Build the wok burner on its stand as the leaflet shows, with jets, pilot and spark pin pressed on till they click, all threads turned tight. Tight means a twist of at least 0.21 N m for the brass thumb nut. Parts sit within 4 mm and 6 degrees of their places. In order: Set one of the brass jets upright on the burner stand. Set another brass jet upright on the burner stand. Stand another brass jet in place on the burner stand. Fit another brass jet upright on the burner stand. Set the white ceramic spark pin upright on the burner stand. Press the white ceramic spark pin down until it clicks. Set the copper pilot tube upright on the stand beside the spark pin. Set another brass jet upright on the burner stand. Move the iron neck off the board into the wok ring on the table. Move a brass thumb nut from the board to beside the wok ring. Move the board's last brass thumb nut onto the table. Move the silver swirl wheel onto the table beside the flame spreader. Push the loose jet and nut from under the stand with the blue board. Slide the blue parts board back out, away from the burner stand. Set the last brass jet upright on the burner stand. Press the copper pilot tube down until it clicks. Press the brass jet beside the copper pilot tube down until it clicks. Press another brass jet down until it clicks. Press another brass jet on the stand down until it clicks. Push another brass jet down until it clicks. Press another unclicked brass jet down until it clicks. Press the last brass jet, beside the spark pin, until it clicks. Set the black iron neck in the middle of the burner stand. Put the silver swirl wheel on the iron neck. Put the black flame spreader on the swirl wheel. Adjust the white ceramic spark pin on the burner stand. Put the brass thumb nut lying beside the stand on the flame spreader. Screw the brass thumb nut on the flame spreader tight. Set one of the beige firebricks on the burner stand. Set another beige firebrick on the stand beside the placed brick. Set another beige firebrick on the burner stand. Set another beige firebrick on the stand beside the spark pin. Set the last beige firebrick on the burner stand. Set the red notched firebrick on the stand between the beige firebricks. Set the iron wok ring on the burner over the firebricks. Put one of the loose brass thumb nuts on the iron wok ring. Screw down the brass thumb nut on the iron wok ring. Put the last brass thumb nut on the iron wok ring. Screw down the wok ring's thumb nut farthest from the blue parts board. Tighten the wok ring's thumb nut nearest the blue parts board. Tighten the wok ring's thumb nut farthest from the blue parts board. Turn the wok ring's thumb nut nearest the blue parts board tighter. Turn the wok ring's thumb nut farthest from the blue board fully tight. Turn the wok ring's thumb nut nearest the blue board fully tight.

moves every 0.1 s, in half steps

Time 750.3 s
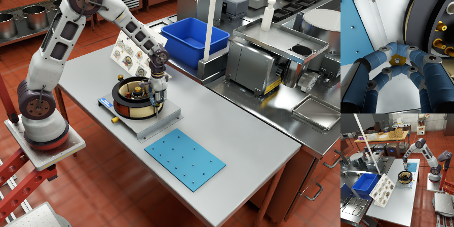C540 R492715526500600500451500587000t521495647i518504646m482509648r482502643e434585499

R500498500500526500500m500463477
Rt498525485
hold
hold
hold
R500500500500522500500
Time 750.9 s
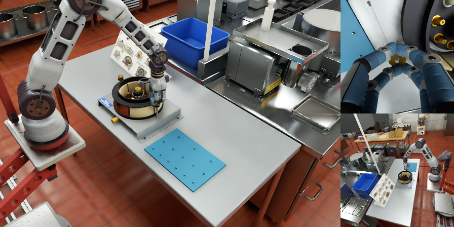C540 R492715526500600500460500592000t520494648i518503645m482510649r482503642e433585499

R500500500500536500500
R500498500500528500500
R500498500502516500500
Rm500460475
hold
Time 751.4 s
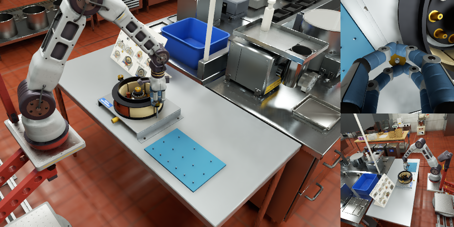C540 R492715526499600500470500595000t520494648i518503645m482511649r482504642e434585499

hold
hold
hold
hold
hold
hold
